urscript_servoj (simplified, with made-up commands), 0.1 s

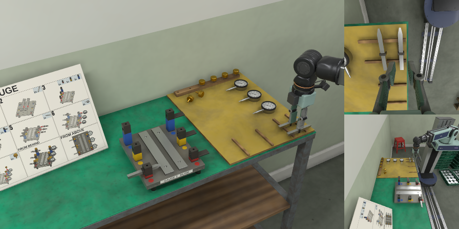R joints 65 86 14 14 0 -86 -66, 253 -443 68, 0 0 -100, -1 100 0, 26. Torso joints 702. Base. Camera 1103 341 926, -35 -72 -60, -89 45 -3
servoj([1.1422, 1.4965, 0.014, 0.014, 0.0008, -1.4967, -1.1481])
rq_move(185)
set_torso([0.702])
set_base([0.000, 0.000, 0.0000])

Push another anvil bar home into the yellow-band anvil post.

servoj([1.1419, 1.4380, 0.016, 0.016, 0.0010, -1.4385, -1.1477])
